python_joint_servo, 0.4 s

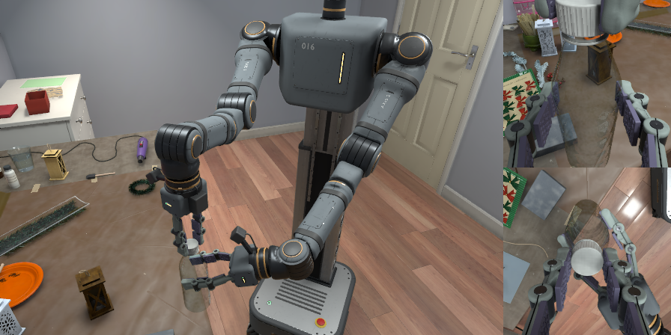R joints 61 -11 46 -6 -107 112, 656 -110 300, -1 0 -100, -97 23 1, 30. L joints 39 -12 36 71 -59 -97, 655 -110 210, 32 -91 -26, -94 -33 1, 56. Torso joints 812. Camera 1093 231 807, -78 -36 -52, -42 91 0
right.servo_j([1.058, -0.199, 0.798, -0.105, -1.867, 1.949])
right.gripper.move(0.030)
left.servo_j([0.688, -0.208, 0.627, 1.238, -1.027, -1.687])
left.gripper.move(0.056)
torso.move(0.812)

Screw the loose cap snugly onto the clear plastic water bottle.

right.servo_j([1.055, -0.199, 0.801, -0.106, -1.862, 1.962])
right.gripper.move(0.000)
left.servo_j([0.668, -0.213, 0.661, 1.225, -1.011, -1.675])
left.gripper.move(0.084)
